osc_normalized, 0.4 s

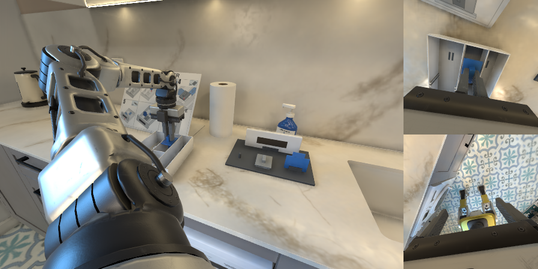R 278 -19 248, 0 0 -100, 0 -100 0, 110. L 189 690 72, 0 0 -100, 75 -66 -1, 11. Head 68 27. Camera 75 85 388, 34 83 -45, 93 -38 0

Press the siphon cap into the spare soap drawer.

[0.000, 0.000, 0.000, 0.000, 0.000, 0.000, -1.00, 0.004, -0.002, -0.062, 0.000, 0.000, 0.000, 1.00, 0.000, 0.000]
